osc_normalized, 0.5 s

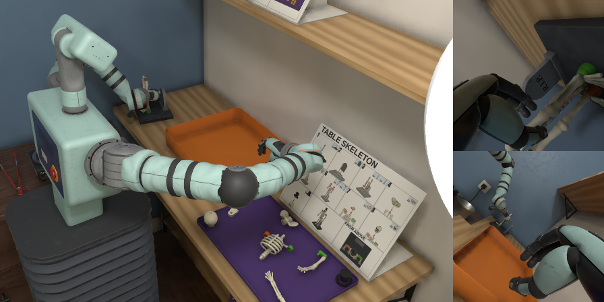R 481 -260 241, 4 50 -86, 7 86 51, 25, tips 12 21 105, 18 58 105, 3 58 105. L 470 524 118, 20 96 -22, -95 24 18, 23, tips 13 -21 104, 18 -57 105, 3 -57 105. Base. Camera -268 -1131 1059, 47 67 -57, 83 -56 2

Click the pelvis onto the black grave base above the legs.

[0.000, 0.002, 0.001, 0.000, 0.000, 0.000, 0.38, 0.000, 0.000, 0.000, 0.000, 0.000, 0.000, 0.000, 0.000, 0.000, 0.027, -0.323, 0.116, -0.106, -0.044, 0.080, -0.13, 0.000, 0.065, 0.000, 0.000, -0.068, 0.000, 0.001, -0.074, 0.000, 0.000, 0.000, 0.000]
